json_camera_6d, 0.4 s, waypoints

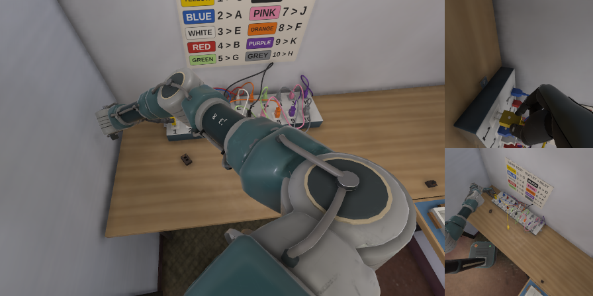R -199 -117 791, 80 23 55, -11 -85 52, 4, tips 15 34 125, 15 61 126, 6 45 62, -10 43 56, -22 42 51. Base. Head -45 57. Camera 698, 0 -54 -84
{"arm": {"position": [-0.199, -0.117, 0.791], "rotation": [-0.591, 0.475, 0.652, -0.110, -0.848, 0.518], "gripper": 0.004, "thumb": [0.015, 0.034, 0.125], "index": [0.015, 0.061, 0.126], "middle": [0.006, 0.045, 0.062], "ring": [-0.010, 0.043, 0.056], "little": [-0.022, 0.042, 0.051]}, "base": [0.000, 0.000, 0.000], "head": [-0.783, 1.001]}

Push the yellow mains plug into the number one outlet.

{"arm": {"position": [-0.199, -0.113, 0.796], "rotation": [-0.591, 0.475, 0.652, -0.111, -0.848, 0.517], "gripper": 0.000, "thumb": [0.016, 0.053, 0.118], "index": [0.018, 0.042, 0.119], "middle": [0.006, 0.045, 0.063], "ring": [-0.011, 0.044, 0.055], "little": [-0.021, 0.041, 0.051]}, "base": [0.000, 0.000, 0.000], "head": [-0.782, 1.001]}
